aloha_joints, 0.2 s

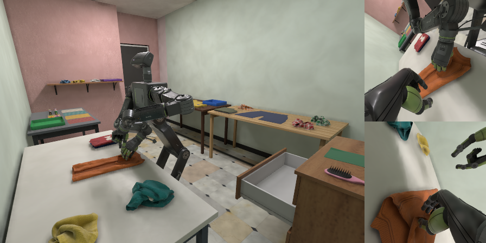R joints 36 -13 -102 93 -13 -105 63, 281 158 820, 34 -31 -89, 86 50 15, 20, tips 15 29 124, 21 64 125, 4 64 125, -13 65 122, -28 67 109. L joints 71 86 -84 121 111 -51 -71, 353 278 955, 22 0 -98, 1 100 0, 13, tips 15 -27 124, 15 -67 125, 7 -43 74, -10 -40 66, -21 -39 59. Torso joints 464. Base. Camera 634 1254 1370, -57 -77 -27, -80 60 -2
[1.231, 1.492, -1.471, 2.116, 1.934, -0.889, -1.247, 0.14, 0.015, -0.027, 0.124, 0.015, -0.067, 0.125, 0.007, -0.043, 0.074, -0.010, -0.040, 0.066, -0.021, -0.039, 0.059, 0.635, -0.226, -1.787, 1.623, -0.233, -1.841, 1.091, 0.21, 0.015, 0.029, 0.124, 0.021, 0.064, 0.125, 0.004, 0.064, 0.125, -0.013, 0.065, 0.122, -0.028, 0.067, 0.109, 0.464, 0.000, 0.000, 0.000]

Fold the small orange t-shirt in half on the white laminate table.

[1.231, 1.492, -1.471, 2.116, 1.935, -0.889, -1.248, 0.14, 0.015, -0.026, 0.124, 0.015, -0.067, 0.125, 0.007, -0.043, 0.073, -0.010, -0.041, 0.066, -0.021, -0.039, 0.059, 0.609, -0.214, -1.741, 1.629, -0.244, -1.776, 1.065, 0.21, 0.015, 0.029, 0.124, 0.021, 0.064, 0.125, 0.004, 0.064, 0.125, -0.013, 0.065, 0.122, -0.028, 0.067, 0.109, 0.464, 0.000, 0.000, 0.000]
